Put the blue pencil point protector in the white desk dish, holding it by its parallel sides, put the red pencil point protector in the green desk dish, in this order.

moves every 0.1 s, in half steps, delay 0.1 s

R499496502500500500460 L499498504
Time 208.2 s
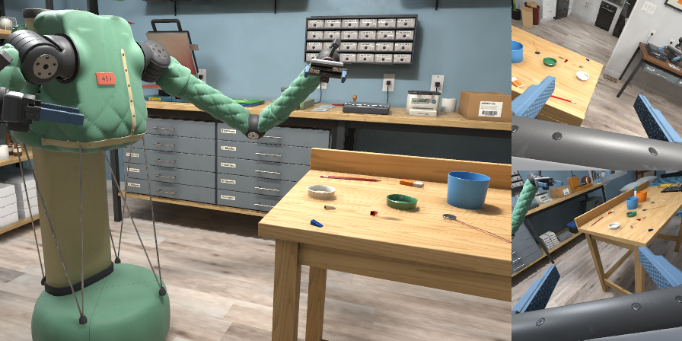C514 R412523457587520544545500411110e256559477 L557503593481526405402489517110e499562721

R516500502500504504460
R543506499501512509460
R572510497501518515460
R594512494501522520460e543414420
R596512495501524520472e558428424
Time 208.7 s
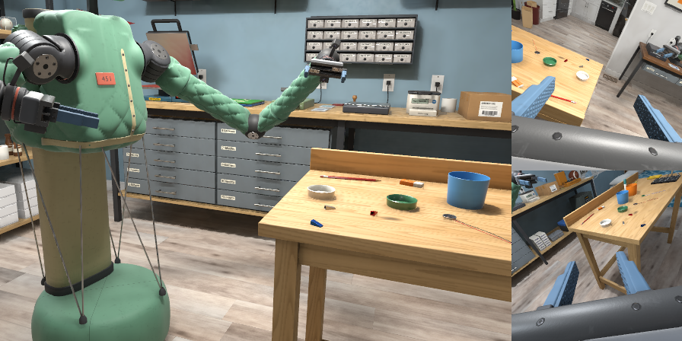C514 R424526456589527537537504407043e257550470 L556503594481526405402489516110e499562722

R579510495502522518500e550424433
R563506498501518515500e540390434
R558506498501516513500
R546506498500514511500e538392448 L499496504
R530504499500510506500e537444469
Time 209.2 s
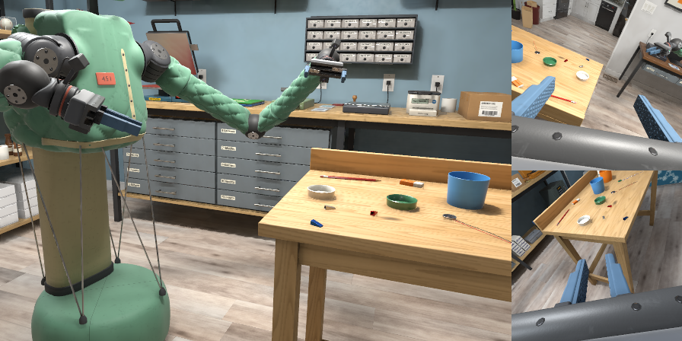C514 R444529455589540522519510402025e269525452 L557503594481526405402489516110e499562722

R524502498500508506500 L499498502
R524502498500508506500
R524502498500508506500e545542489
R528502500502508507500e548556490
R528500500500508506500e550562493
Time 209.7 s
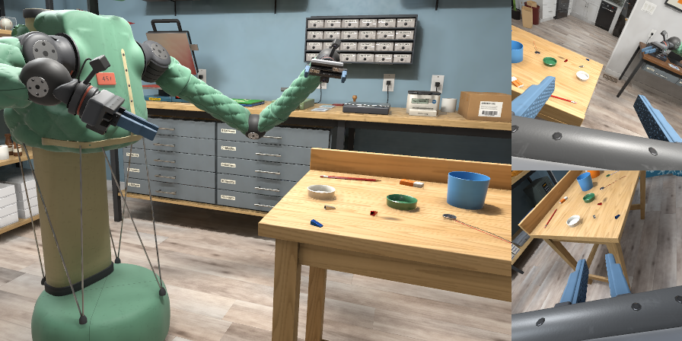C514 R452531454588546515511511401025e277519446 L557503593481526405402489517110e499562722

R536504501499510508500
R551506500502514511500
R565508498501518513500
R577512494502520518500
R591514496501524520500
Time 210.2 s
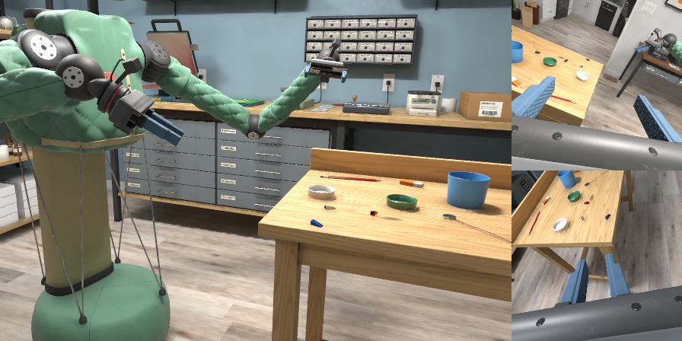C514 R465533452584554505498513401025e295536444 L557503593481526405402489516110e499562722

R605518494502528522500
R608520495502530524500
R602520495502528524500
R602524495502530524500
R600528495502530524500 L497496503
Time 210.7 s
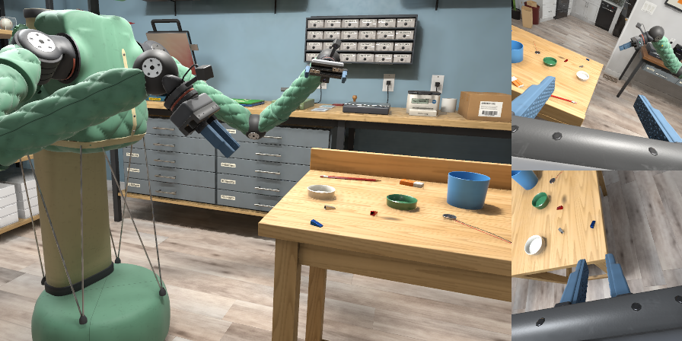C514 R493539450570571488471513405025e336550445 L557504593481526405402489517110e499562722

R600532495501530526500
R595536492502528524500
R594544494502528524500
R584548493502526522500
R572548495501524520500
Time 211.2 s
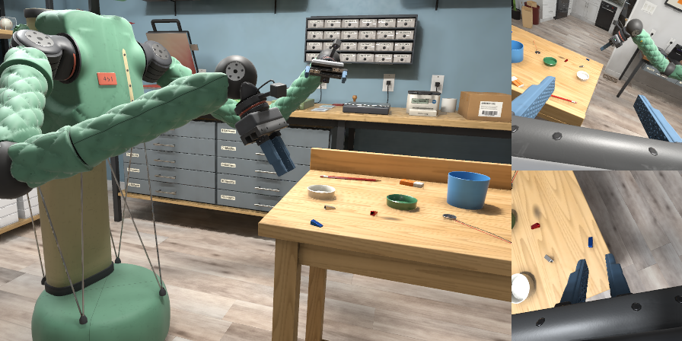C514 R520550449547584474445505416025e374550452 L557504594481526405402489516110e499562722

R555544495501518515500
R540536496501510509500
R525526495501506503500
R510512497500502500500
hold
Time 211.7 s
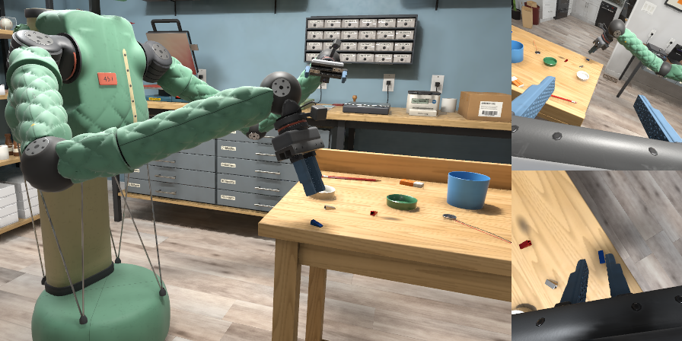C514 R533559448535589470435500424025e392548460 L557504594481526405402489516110e499562722

hold
hold
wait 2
R494498498 L496496499
R493496497
hold
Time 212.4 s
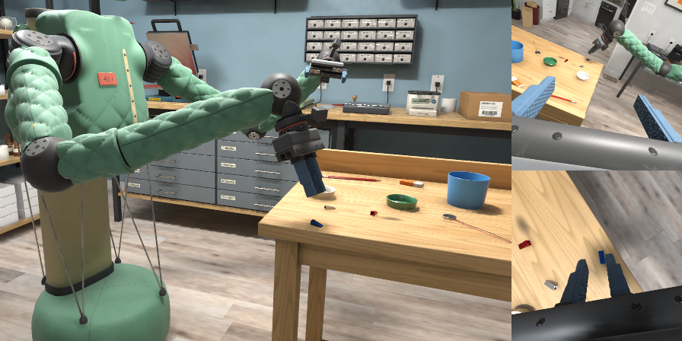C514 R532559448535589470436499423025e393548460 L557504594481526405402489517110e499562722

hold
R498502499
R500522496
R502544490502502501500
R502554490
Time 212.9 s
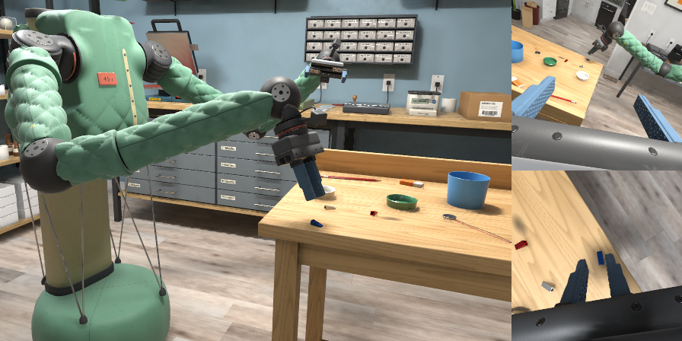C514 R532563447535589470436500423025e392549460 L557503594481526405402489517110e499562722

R501548492
R500536494
R501522496
R501512498
hold
